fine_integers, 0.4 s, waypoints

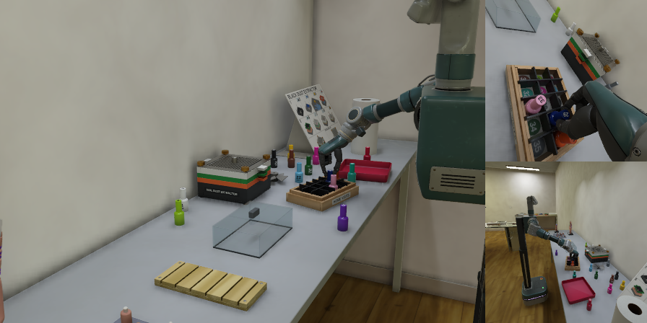R 408 -586 976, 0 0 -100, 93 37 0, 7, tips 16 29 125, 17 58 126, 7 45 63, -10 43 56, -22 42 51. Base. Camera 108 1100 1488, 34 -90 -27, -94 -35 -2
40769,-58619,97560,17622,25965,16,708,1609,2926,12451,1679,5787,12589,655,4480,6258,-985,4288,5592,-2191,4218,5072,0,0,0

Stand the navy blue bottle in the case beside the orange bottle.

40809,-58662,97670,17626,25974,14,1082,1616,2634,12457,1629,6106,12617,651,4501,6332,-996,4312,5589,-2156,4220,5061,-5,-12,0
